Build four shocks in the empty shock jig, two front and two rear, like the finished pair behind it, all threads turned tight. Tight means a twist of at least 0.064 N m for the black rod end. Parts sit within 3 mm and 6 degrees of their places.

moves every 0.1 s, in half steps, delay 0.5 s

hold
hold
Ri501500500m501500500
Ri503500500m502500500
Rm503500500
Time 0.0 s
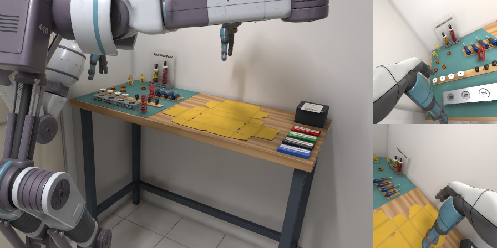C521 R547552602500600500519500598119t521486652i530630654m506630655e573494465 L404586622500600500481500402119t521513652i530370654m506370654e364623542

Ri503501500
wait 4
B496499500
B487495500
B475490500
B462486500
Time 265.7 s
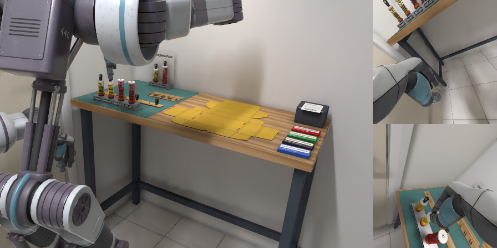C521 R421585614499600499486501599000t521546653i525569655m509556579e536505566 L391659533500600500481500402020t522462653i530422654m506422654e308595423

Rt501500500i500501500
Rt500499500i499501500
Rt501495500i499506500m500499501
Rt500491500i498510500m500498505
Rt500493500i499508500m500498509
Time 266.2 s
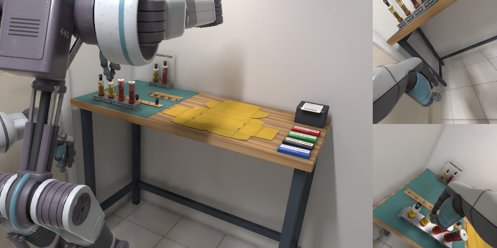C521 R421586614499600500544500590000t521544653i525570655m509556579e521509574 L391659533500600500481500402020t522462653i530422654m506422654e308595423

Rt500497500m500499506
R500500500500482500500
R498500501500442500500m500500503e550484475
R500500500500410500500
R504498498499398503500e592480449
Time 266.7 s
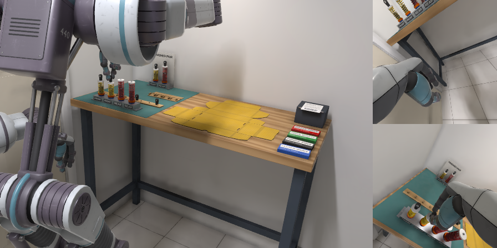C521 R421585614500600500545500589006t521539653i524575655m509555580e520509574 L391659533500600500481500402020t522462653i530422654m506422654e308595423

R503502497499400503500m500500503
R500498500499406503500e567482457
R498500501499412503500m500500503
R498500501499424503500m500501502e528464478
R502500499499436503500e510458487
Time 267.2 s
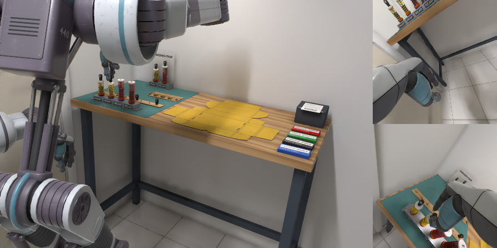C521 R420585615501600500510500599011t521536653i523580655m509554588e529506570 L391659533500600500481500402020t522462653i530422654m506422654e308594423

R503498501499444503500
R501498502499446503500
R501502502499446503500
R499500503499446503500e507556501
R498500501498448501500e508596503
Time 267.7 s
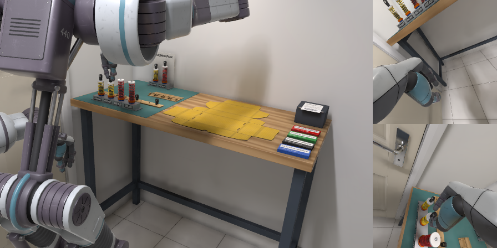C521 R420586614501600500434501575011t521536653i523580655m509554592e543500561 L391659533500600500481500402020t522462653i530422654m506422654e308595423

R499502498498444501500e500616504
R499504498498432501500
R500500500498422501500
R498500501497412499500
R497500499499404498500i500499500e421532545
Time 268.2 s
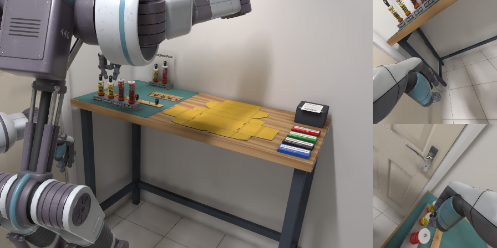C521 R420585614500600501406500534011t521536653i523580655m509554592e544501560 L391659533500600500481500402020t522462653i530422654m506422654e308595423

R497500499499398498500t500501500
R500500500499398498500t501506499i501494499m500500498e401502549
R500500500498398496500t500501500i500498500m500500501
R500498500500400496500t500503500i501496500m500500501e400484541
R497500499500430496500t499502501i500497501
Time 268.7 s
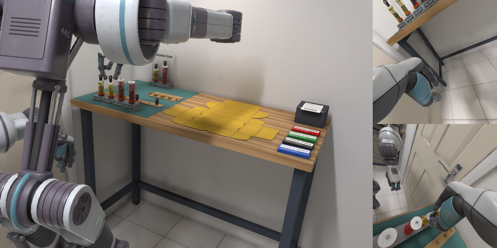C521 R420585614499600500404499471011t521536653i523580655m509555592e537523564 L391659533500600500481500402020t522462653i530422654m506422654e308594423

Ri500496500
R503502501500530496500t500504500i500495500
R503502501501580497500t500505500e570504475
R505502502501608497500t501506499i501495499m500500499
R503498501500614500500t501512496i502488496m500500496e608496451
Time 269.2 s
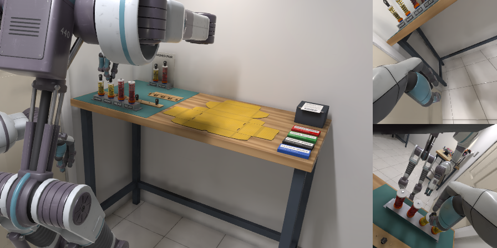C521 R420585613497600500465499406006t522539653i524577655m509554593e514525576 L391659533500600500481500402020t522462653i530422654m506422654e308594423

R500498500501610502500t502518494i503482493
R500498500502602504500t502515495i503484494m500500496e592474449
R500498500502592504500t502515495i503484494m500500496
R501498502502580504500m500500496
R500500500502570504500m500500496e541448474
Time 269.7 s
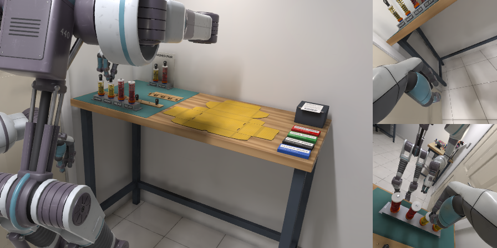C521 R420586614501600500436501423000t521544653i524571655m509555593e522525573 L391659533500600500481500402020t522462653i530422654m506422654e308595423

R500498500503566501500t501514495m500500496e527426482
R502498499503564501500i502485495m500500496e516426487
R499498498501560502500e511464491
R502498499501558502500i502486495m500500496e513506490
R503500501502560499500t501513496i502487495m500501497
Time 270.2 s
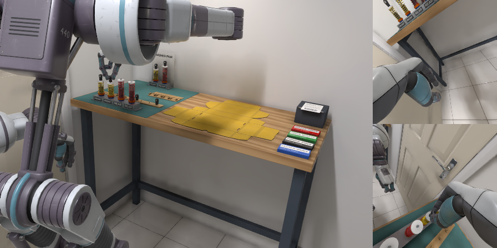C521 R420586614501600499400501500000t522546653i525569654m509555586e542518562 L391659533500600500481500402020t522462653i530422654m506422654e308594423

R501498502502564499500t501512497i502488496
R498500501502568499500t502511497i502489496
R498498501503572501500t502510497i502490497
R500498500503584501500t501509497i501491497e459518528
R500498500502596499500t501508497i501492497
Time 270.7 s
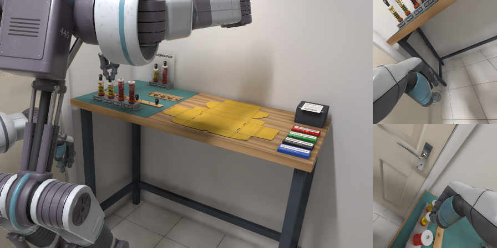C521 R420586614500600499415501553000t521546653i525569655m509555581e546507559 L391659533500600500481500402020t522462653i530422654m506422654e308594423

R498498501503604497500t501507498i501493498e414514553
R498498501503610497500t500506498i501494498e400516556
R498496501503590497500t500503499i500497499
R497496499503554497500t500501500i500499500
R499498498501524497500t501500500i500501500
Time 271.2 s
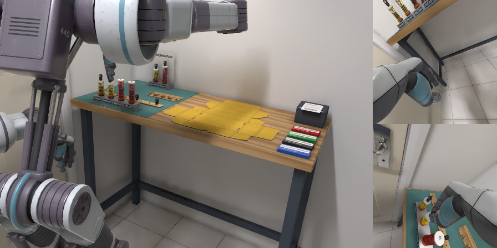C521 R421586614499600498464501593000t522545653i525569655m509556579e542513562 L391659533500600500481500402020t522462653i530422654m506422654e308594423

R502498499t501500500
Rt501499500i500501500
Rt501498500i500501500
Rt500495500i499506500m500500501
Rt500492500i499509500m500498505
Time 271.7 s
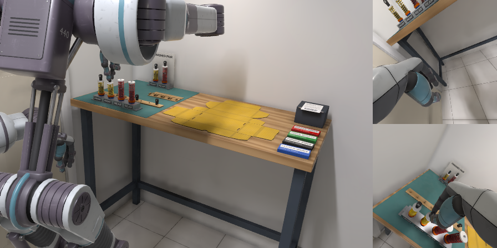C521 R421586614499600500541501591000t521544653i524570655m509556579e523518572 L391659533500600500481500402020t522462653i530422654m506422654e308594423

Rt500494500i499507500m500499504
Rt500497500m500499509
R500500500500498500500m500501506
R498500501500468500500m500500504e528484489
R498500501500428500500m500500503
